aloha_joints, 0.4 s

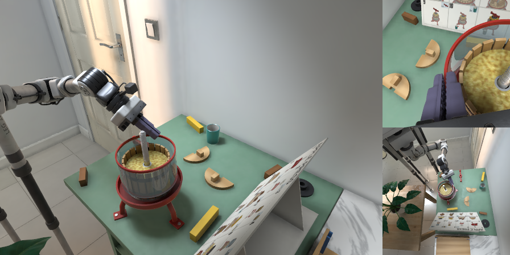R joints -103 70 82 139 122 68 -34, 667 173 217, 75 -4 -66, -1 -100 4, 3. Torso joints 646. Base. Camera 911 -407 646, -19 81 -55, 98 21 -2
[-1.800, 1.220, 1.436, 2.431, 2.131, 1.183, -0.599, 0.03, 0.646, 0.000, 0.000, 0.000]

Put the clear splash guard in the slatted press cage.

[-1.829, 1.193, 1.516, 2.428, 2.190, 1.142, -0.586, 0.00, 0.646, 0.000, 0.000, 0.000]
